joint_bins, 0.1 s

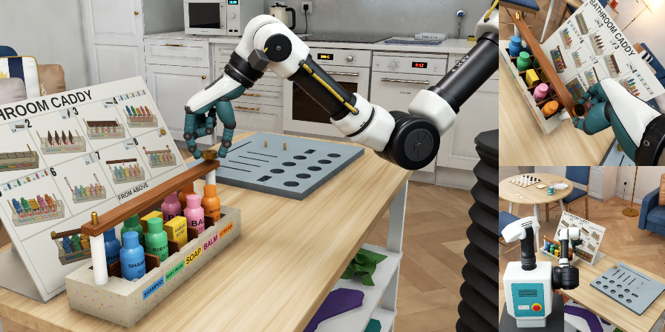R joints 46 -3 90 -10 -95 9, 632 -250 160, 0 2 -100, 98 -21 0, 17, tips 14 24 124, 17 68 126, 7 45 65, -10 42 58, -22 41 53. Torso joints 294. Base. Camera 772 625 429, -22 -92 -32, -97 24 -1

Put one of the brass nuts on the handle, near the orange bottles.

128 128 128 128 128 128 27 125 131 128 131 126 128 128 128 128 128 128 128 128 128 129 128 128 128 128
